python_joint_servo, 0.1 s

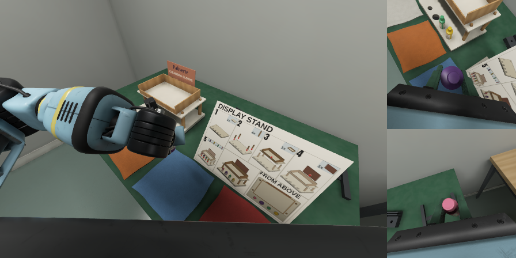R joints 105 113 -90 128 -136 64 -108, 359 -624 1035, 53 -51 -68, -69 -72 0, 27. L joints 113 28 -92 133 58 -102 110, 425 94 1028, 58 9 -81, 14 -99 -1, 42. Torso joints 457. Base. Camera 161 2 1372, 67 1 -74, 2 -100 0
right.servo_j([1.833, 1.968, -1.575, 2.233, -2.377, 1.113, -1.888])
right.gripper.move(0.027)
left.servo_j([1.967, 0.484, -1.604, 2.313, 1.013, -1.773, 1.916])
left.gripper.move(0.042)
torso.move(0.457)
base.move(0.000, 0.000, 0.000)

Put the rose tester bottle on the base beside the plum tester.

right.servo_j([1.829, 1.992, -1.558, 2.270, -2.363, 1.130, -1.889])
right.gripper.move(0.013)
left.servo_j([1.969, 0.484, -1.602, 2.313, 1.014, -1.773, 1.915])
left.gripper.move(0.028)
